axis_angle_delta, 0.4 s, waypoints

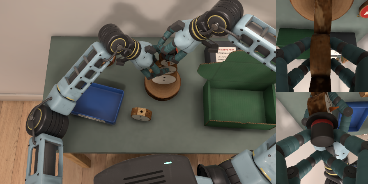R 472 -158 266, 24 45 -86, -88 48 0, 24, tips 19 -20 130, 19 21 131, -19 4 130, -19 -6 130. L 469 -153 152, -13 -65 -75, 98 -20 0, 19, tips 19 16 130, 19 -20 131, -19 -18 131, -19 17 131. Base. Camera 88 17 975, 35 -9 -93, -21 -98 1

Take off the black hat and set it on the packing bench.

right position: 0.0 0.0 1.9; rotation: -0.44 -0.88 -0.14 0.2; gripper: 1.0; thumb: 0.0 2.7 -1.3; index: 0.0 -4.2 -2.6; middle: 0.0 -3.7 -3.1; ring: 0.0 3.6 -3.0
left position: 0.0 0.0 -0.6; rotation: 0.96 -0.04 -0.26 0.1; gripper: 0.4; thumb: 0.0 -2.7 -1.4; index: 0.0 4.2 -2.7; middle: 0.0 4.1 -2.6; ring: 0.0 -3.9 -2.6
